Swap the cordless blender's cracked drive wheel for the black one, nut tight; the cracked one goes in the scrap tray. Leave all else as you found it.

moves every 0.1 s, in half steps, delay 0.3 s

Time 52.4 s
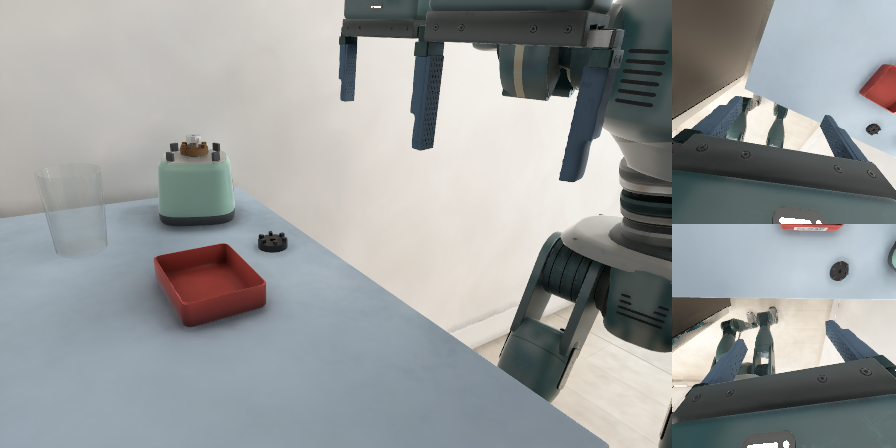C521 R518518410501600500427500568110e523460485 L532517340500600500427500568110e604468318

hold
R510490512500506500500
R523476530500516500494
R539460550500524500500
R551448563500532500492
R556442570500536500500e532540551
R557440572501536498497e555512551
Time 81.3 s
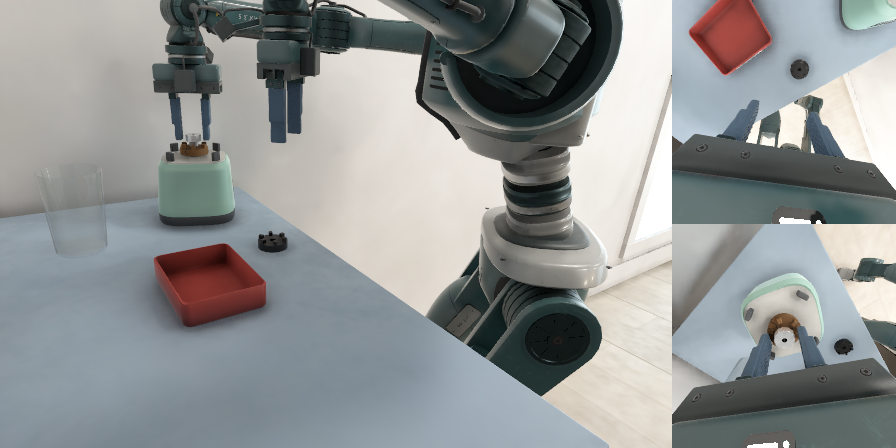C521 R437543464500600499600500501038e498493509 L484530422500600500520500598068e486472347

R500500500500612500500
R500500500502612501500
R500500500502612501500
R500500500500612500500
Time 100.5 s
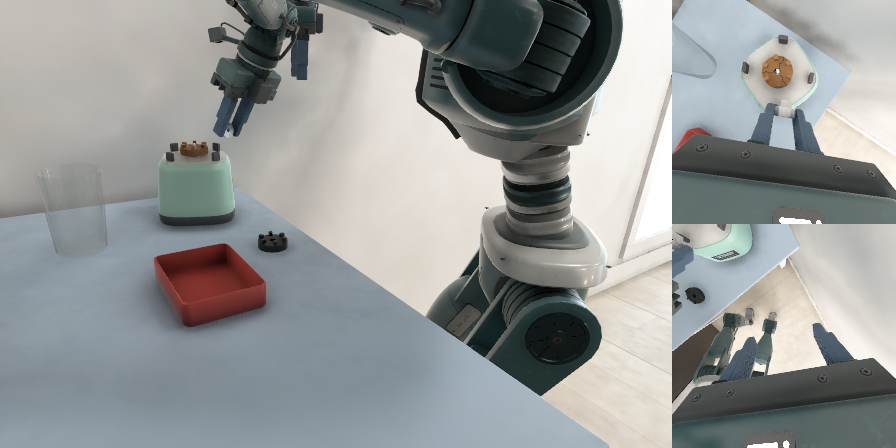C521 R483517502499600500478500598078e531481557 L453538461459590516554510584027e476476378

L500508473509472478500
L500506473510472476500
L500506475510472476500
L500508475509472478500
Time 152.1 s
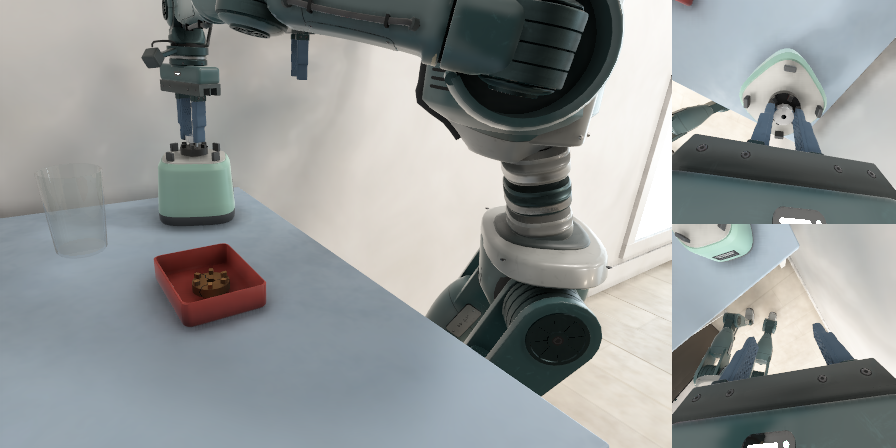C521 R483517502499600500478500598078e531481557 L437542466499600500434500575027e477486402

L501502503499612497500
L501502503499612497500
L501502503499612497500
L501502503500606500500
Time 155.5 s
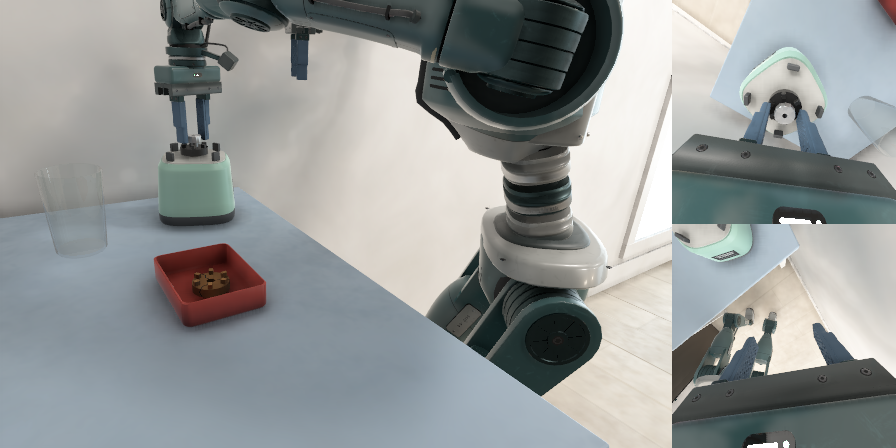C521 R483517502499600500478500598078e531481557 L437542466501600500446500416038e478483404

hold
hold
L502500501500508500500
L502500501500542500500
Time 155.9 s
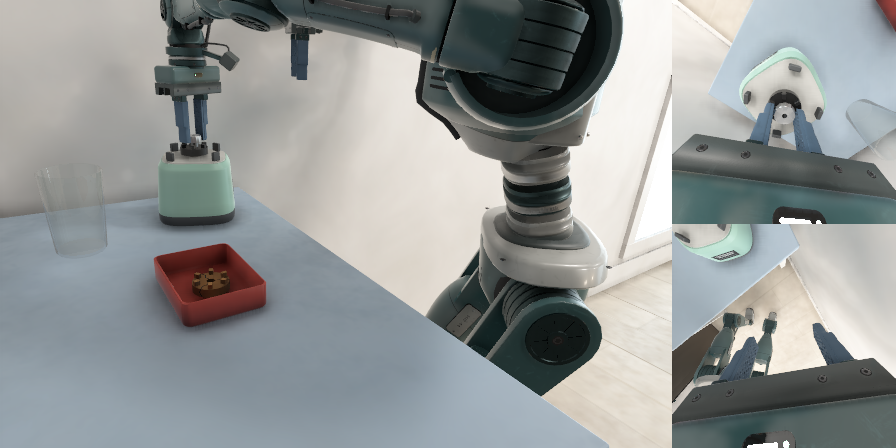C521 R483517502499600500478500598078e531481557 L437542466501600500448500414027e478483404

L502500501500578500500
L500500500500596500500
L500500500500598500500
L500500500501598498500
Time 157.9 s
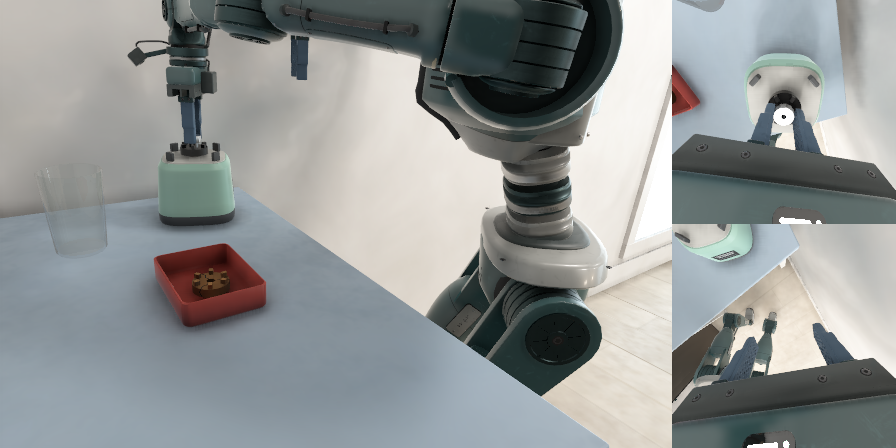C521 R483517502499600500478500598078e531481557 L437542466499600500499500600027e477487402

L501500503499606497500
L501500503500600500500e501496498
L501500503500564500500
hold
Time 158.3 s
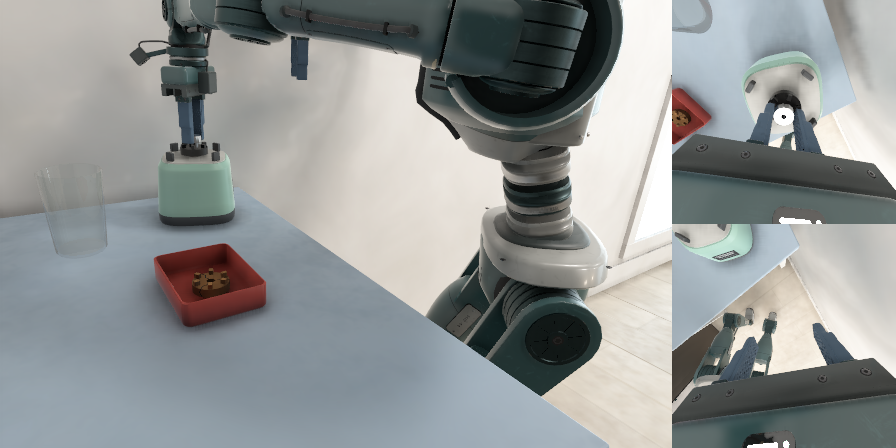C521 R483517502499600500478500598078e531481557 L437542466500600500530500596028e477488402

L502500501500506500500
hold
hold
L502500501500502500515
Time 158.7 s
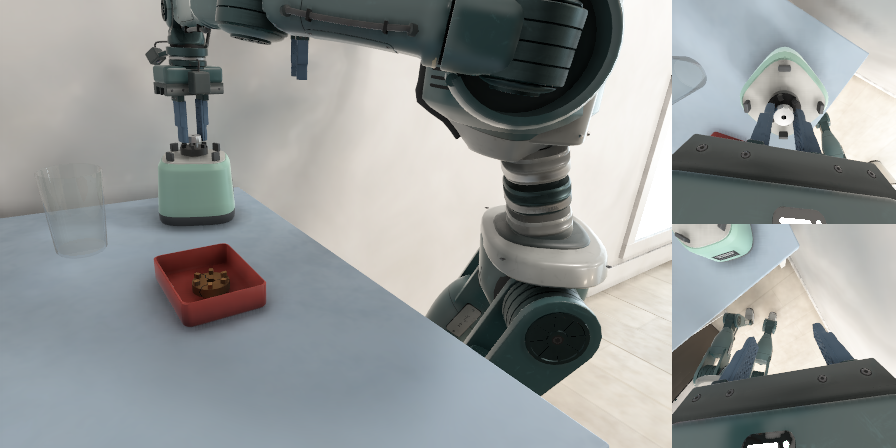C521 R483517502499600500478500598078e531481557 L437542466500600500570500572027e477488403

hold
hold
hold
L498496499
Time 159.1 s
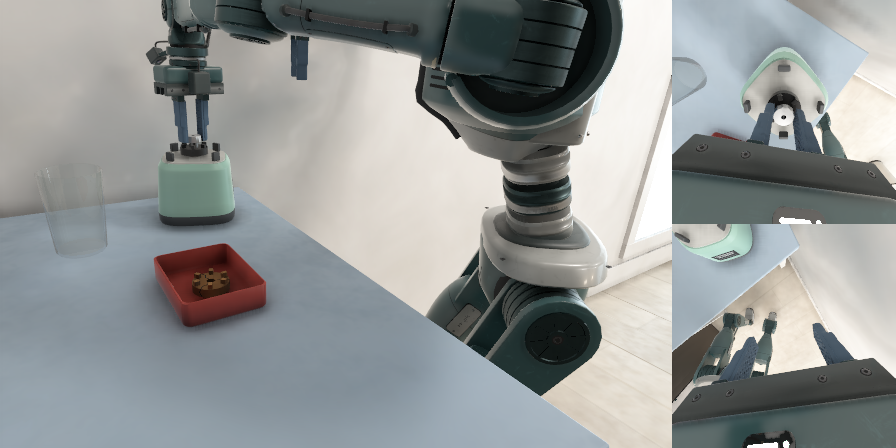C521 R483517502499600500478500598078e531481557 L437542466500600500570500571032e477487402

L498476499
L504454497500500500510
L520442483
L535438467500498500517
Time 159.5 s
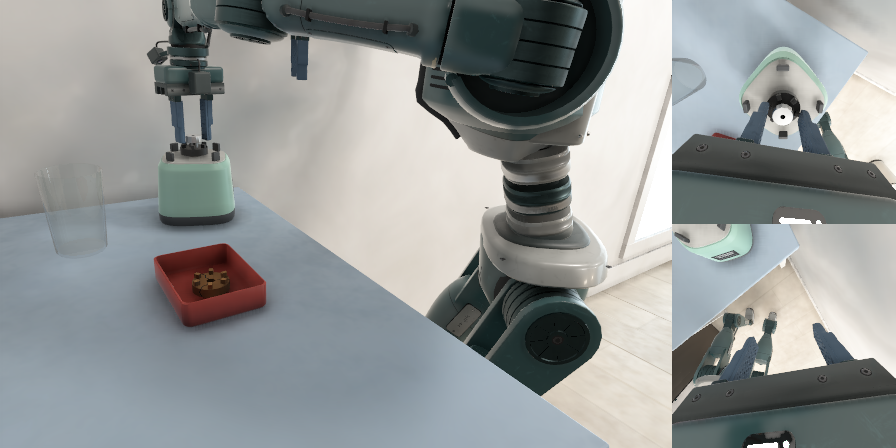C521 R483517502499600500478500598078e531481557 L437542466500600500571500571042e477487402

L545436456
L552438453499500497516
L554442453
L550446456499500497509
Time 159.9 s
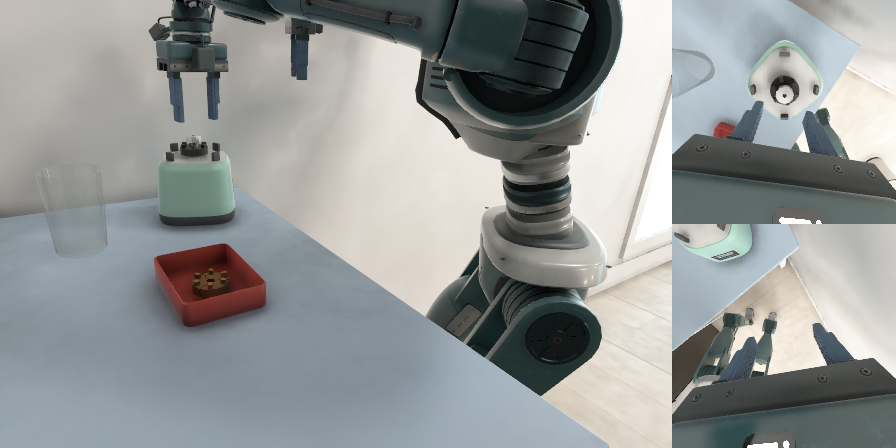C521 R483517502499600500478500598078e531481557 L441531463499600500570500571061e477481396

L539454464
L530466473
L516482486
hold
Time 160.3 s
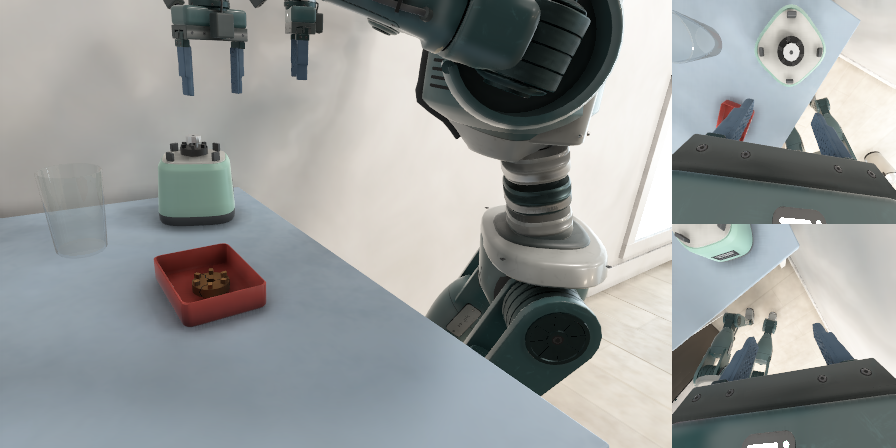C521 R483517502499600500478500598078e531481557 L452518453500600500570500571083e477474382

hold
hold
hold
hold
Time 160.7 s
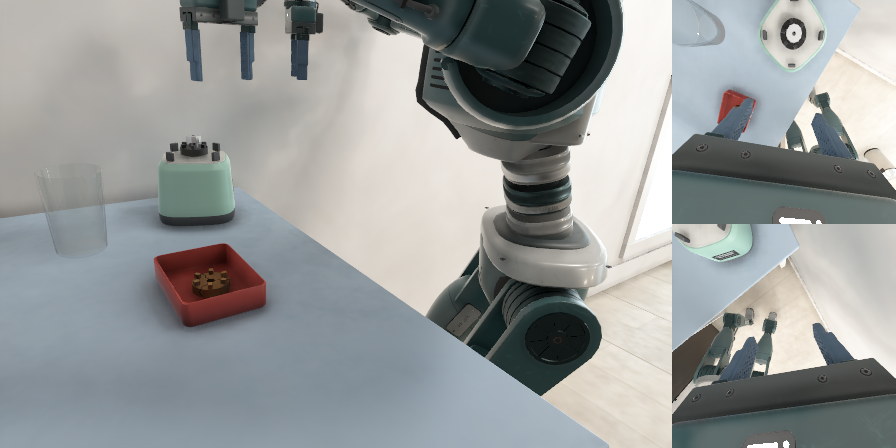C521 R483517502499600500478500598078e531481557 L456513449500600500570500571083e478471378

hold
hold
hold
hold
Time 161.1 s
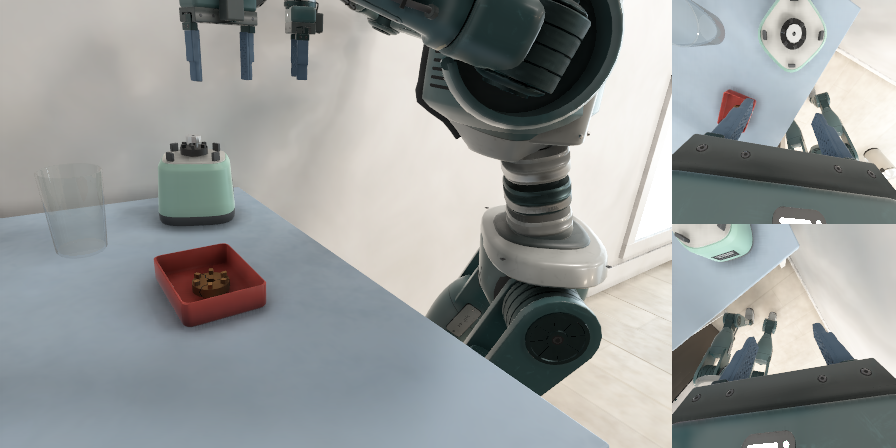C521 R483517502499600500478500598078e531481557 L456513449500600500570500571083e478471378

hold
hold
hold
hold
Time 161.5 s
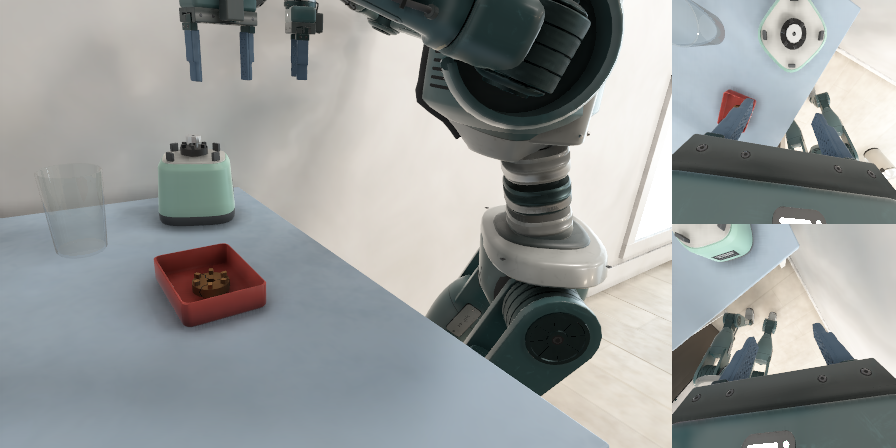C521 R483517502499600500478500598078e531481557 L456513449500600500570500571083e478471378

done
